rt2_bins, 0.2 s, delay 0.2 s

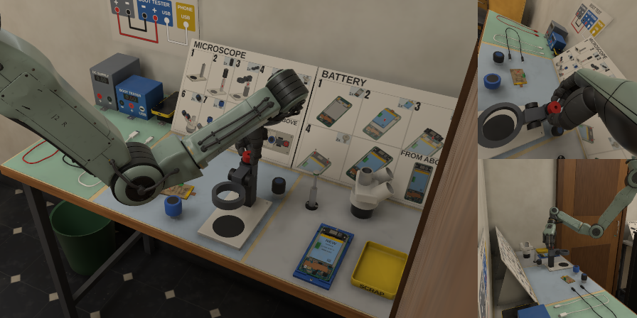R 594 -127 169, -1 0 -100, 47 88 0, 25, tips 19 32 149, 31 77 150, 8 76 150, -13 49 80. Base. Camera -184 -715 863, 63 50 -59, 63 -77 1

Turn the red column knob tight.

0 128 128 128 128 128 128 238 130 149 118 127 117 124 127 119 123 128 128 125 128 128 128
